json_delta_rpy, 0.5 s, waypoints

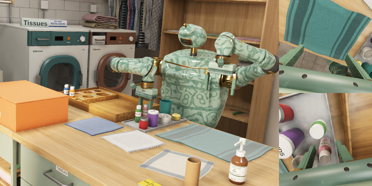R 496 -78 56, 0 0 -100, -22 -98 0, 53. L 516 297 234, 1 1 -100, -4 -100 -1, 110. Base. Camera 2022 754 545, -85 -48 -22, -51 86 8

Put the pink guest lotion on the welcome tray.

{"right": {"position": {"x": 0.1, "y": 0.6, "z": -0.4}, "grip": 0.41}, "left": {"position": {"x": -0.1, "y": -0.4, "z": -0.4}}, "base": {"forward": 0.4, "left": 0.4, "turn_left": 0.0}}
